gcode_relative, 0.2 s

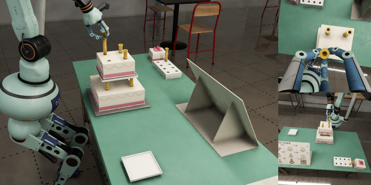R 311 5 351, 38 24 -89, 1 -97 -26, 13, tips 0 -15 146, 15 8 145, -10 5 143. Base. Camera 510 -1309 779, -1 87 -50, 100 2 1

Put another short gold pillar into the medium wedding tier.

G91 G1 X0.1 Y-0.1 Z-3.8 A0.0 B0.0 C0.0 S0.0
